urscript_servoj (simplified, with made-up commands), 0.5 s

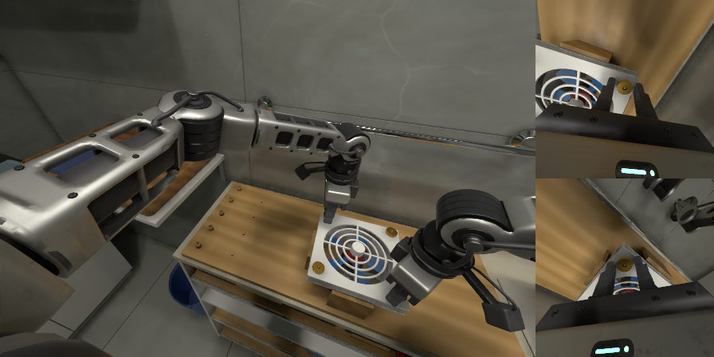R joints 102 41 -118 121 -92 68 26, 358 -147 920, 0 0 -100, -79 61 0, 33. L joints 91 6 -106 66 -83 76 -26, 510 5 920, 0 0 -100, 100 10 0, 33. Torso joints 444. Base. Camera 120 30 1328, 73 27 -63, 35 -94 0
right: servoj([1.7849, 0.7096, -2.0671, 2.1083, -1.6144, 1.1870, 0.4483])
right: rq_move(179)
left: servoj([1.5835, 0.1017, -1.8471, 1.1451, -1.4414, 1.3302, -0.4462])
left: rq_move(179)
set_torso([0.444])
set_base([0.000, 0.000, 0.0000])

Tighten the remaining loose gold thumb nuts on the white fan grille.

right: servoj([1.7964, 0.7092, -2.0776, 2.1125, -1.6127, 1.1757, -0.7213])
left: servoj([1.6236, 0.0890, -1.9148, 1.1454, -1.3753, 1.2896, 0.7172])
set_torso([0.443])
